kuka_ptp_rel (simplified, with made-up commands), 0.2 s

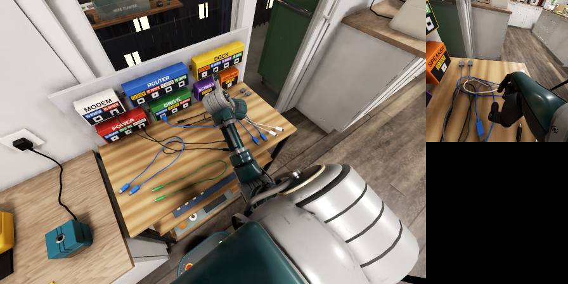R joints 13 12 10 102 -30 -98 100, 500 -413 85, 41 -12 -90, -37 -93 -4, 14, tips 18 27 107, 17 68 108, 6 43 74, -10 41 66, -22 39 59. Torso joints 757. Base. Head -34 57. Camera 111 -43 665, 44 -30 -84, -57 -83 0

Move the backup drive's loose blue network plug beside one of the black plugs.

PTP_REL {A1 -2.15, A2 1.56, A3 0.27, A4 1.63, A5 4.57, A6 3.89, A7 -4.73}
GRIP(14.3)
